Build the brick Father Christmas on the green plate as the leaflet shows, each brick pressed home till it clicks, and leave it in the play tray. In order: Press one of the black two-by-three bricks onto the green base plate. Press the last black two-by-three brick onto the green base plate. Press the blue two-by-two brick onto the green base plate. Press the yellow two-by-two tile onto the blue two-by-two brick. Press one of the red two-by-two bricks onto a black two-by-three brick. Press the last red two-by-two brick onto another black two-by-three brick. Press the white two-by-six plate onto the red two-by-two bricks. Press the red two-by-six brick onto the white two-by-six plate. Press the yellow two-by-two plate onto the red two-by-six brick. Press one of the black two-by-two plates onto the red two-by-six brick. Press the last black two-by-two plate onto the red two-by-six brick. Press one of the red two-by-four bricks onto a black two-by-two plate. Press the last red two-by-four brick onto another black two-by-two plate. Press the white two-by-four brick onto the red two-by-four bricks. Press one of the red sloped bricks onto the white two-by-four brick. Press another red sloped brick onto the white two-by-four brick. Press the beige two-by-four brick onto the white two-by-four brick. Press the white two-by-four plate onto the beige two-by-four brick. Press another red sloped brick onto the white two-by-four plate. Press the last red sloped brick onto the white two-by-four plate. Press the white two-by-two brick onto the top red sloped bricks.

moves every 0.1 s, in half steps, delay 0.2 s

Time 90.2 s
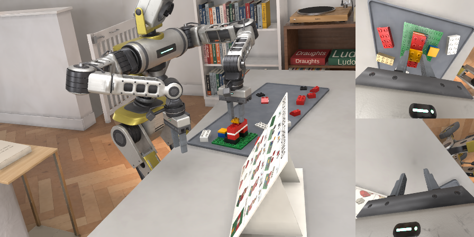C523 R480664567500600500454500589046e411590558 L534660604500600500421500561031e557592671

hold
L500504500
L499506502
L499506502
L500506500
L500510500
L500516500
L500518500
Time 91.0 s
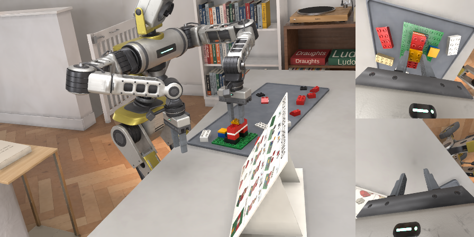C523 R480664568500600500454500589046e411590558 L534662604500600500421500561031e557593671

L500520500
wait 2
L500510500
L500502500
hold
L500500500
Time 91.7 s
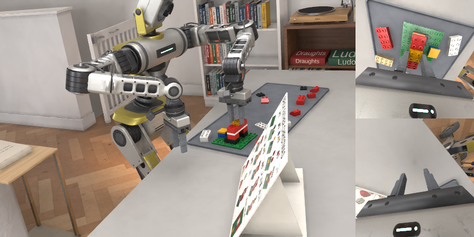C523 R480664568500600500454500589046e411590558 L534662604500600500421500561031e557594671

hold
hold
L500500500500500500515
hold
hold
hold
